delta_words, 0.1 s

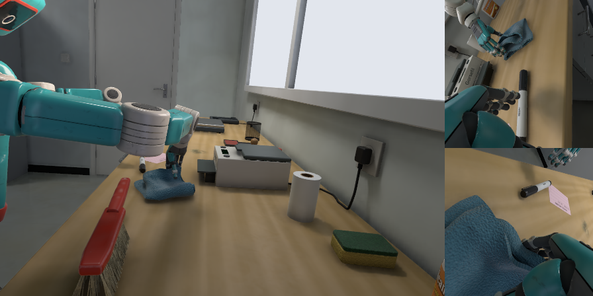R -112 247 711, 8 98 -18, -39 20 90, 62, tips 10 -5 82, 14 67 83, 3 67 83, -8 68 80, -18 67 69. L -305 225 895, 0 100 0, -83 0 56, 63, tips 10 8 81, 14 -68 82, 3 -70 83, -9 -70 81, -18 -67 68. Camera 287, 2 22 97, 100 -9 0

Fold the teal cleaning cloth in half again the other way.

R left 2 away 3 tipaway 0 close 1t500500500i500501500m500500500r500500500l500500500 L right 0t500499500i500499500m500500500r500500500l500500500
